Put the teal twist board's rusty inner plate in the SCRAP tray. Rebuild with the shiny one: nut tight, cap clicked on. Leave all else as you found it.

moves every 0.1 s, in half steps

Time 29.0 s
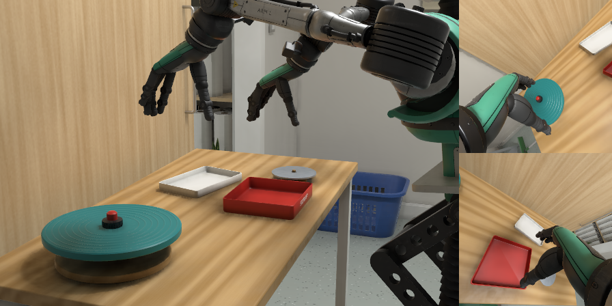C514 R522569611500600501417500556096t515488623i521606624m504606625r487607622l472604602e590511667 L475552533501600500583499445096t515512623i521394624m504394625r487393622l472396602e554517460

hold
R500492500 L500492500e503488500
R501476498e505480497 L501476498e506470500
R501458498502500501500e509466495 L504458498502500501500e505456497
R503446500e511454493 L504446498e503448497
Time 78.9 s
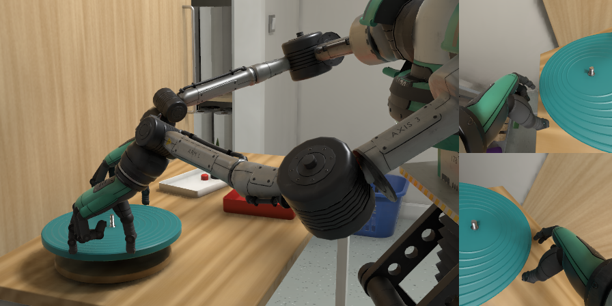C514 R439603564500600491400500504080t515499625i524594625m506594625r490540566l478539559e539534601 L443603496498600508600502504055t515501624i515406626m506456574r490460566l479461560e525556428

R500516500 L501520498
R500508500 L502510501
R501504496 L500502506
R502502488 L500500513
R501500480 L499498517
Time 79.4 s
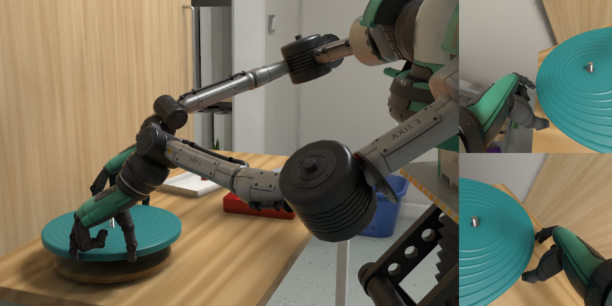C514 R439606564499600491400500504080t515499625i524594625m506594625r490540566l478539559e539535600 L443606497498600508600502504055t515501624i515406626m506456574r490460566l479461560e525557429

R501498477 L500498521
R501498477 L499498520
R501498477 L500498521503500500500
R500498479 L502498520503500500500i502500500
Rt506501500i503499500 Lt506499501i504500500
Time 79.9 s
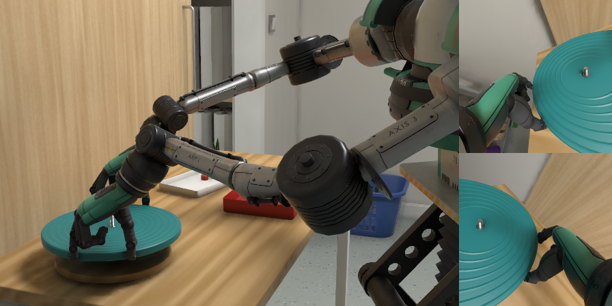C514 R439606561500600492400500506081t510499624i520595625m506594625r490540566l478539559e538536599 L442606499498600508600502506055t509501624i511405625m506456574r490460566l479461560e525556432

Ri506499500 Lt508499501
Rt509501500 Lt510499501i506500501
Rt507503500m500497500 Lt508498501i505503501
R499494483t505508501i504499501m500491501 L501492514t506492500i504509500
R499488483t505514501m500488500 L501488517t505489500i503512500
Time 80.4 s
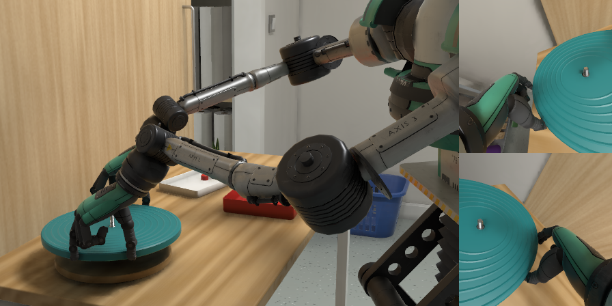C514 R439606561500600492400500506077t510501624i520596625m506590625r490540566l478539559e538536599 L442606499498600508600501506055t510501624i512407625m506456574r490460566l479461560e525556433

R499478483t505506501i504497501m500497500 L501478517t505488501i503513501
R497468485t506503501i504495501m500504500r500500499l501501499e497484503 L503466515t505486501i503508501
R497458485r500500498 L503456515t506486501
R499452483r500500497l500501498 L504454514i503512501e490482497
R499450483 L503452515t507496501i504506501m500500499r500500499l500500499
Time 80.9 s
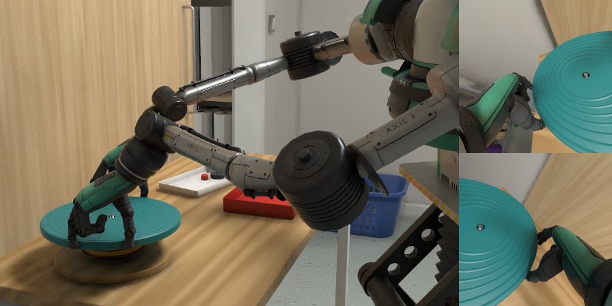C514 R439600561500600492400500506074t509504624i520596625m506589626r490540564l479540558e539533600 L442600500498600508600501507051t508498623i512407624m506456574r490460566l479461560e524554432

R501452483 L506452515t507496501m500500498r500499498l500499498
R517458486 L521458518m500500497
R539464491 L543464520r500499498l500500498
R569472495 L575474526
R595482499 L598482530
